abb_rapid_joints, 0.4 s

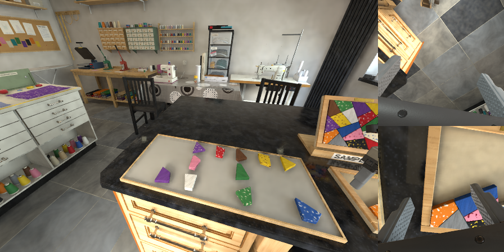R joints 97 123 -92 99 -94 95 -6, 160 -621 70, 0 -1 -100, -32 -95 1, 81. L joints 15 140 33 100 -24 115 -145, 218 263 433, 0 0 -100, 0 100 0, 110. Torso joints 454. Base. Head -23 31. Camera 123 -36 416, 79 -34 -51, -39 -92 0
T_ROB_R: MoveAbsJ [97.4,122.9,-91.6,98.9,-93.9,94.7,-5.8], vmax, fine, tool0;
T_ROB_R: g_MoveTo 81.3;
T_ROB_L: MoveAbsJ [14.9,140.4,33.3,99.9,-24.3,114.6,-144.6], vmax, fine, tool0;
T_ROB_L: g_MoveTo 110.0;
Set_torso [454.1];
Set_base [0.0,0.0,0.0];
Set_head [-23.1,30.7];

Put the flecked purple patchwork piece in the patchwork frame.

T_ROB_R: MoveAbsJ [95.3,110.3,-90.8,109.0,-90.9,94.6,22.2], vmax, fine, tool0;
T_ROB_R: g_MoveTo 61.1;
T_ROB_L: MoveAbsJ [14.7,140.7,33.4,99.2,-24.2,115.0,-144.8], vmax, fine, tool0;
Set_torso [450.5];
Set_base [0.0,0.1,0.0];
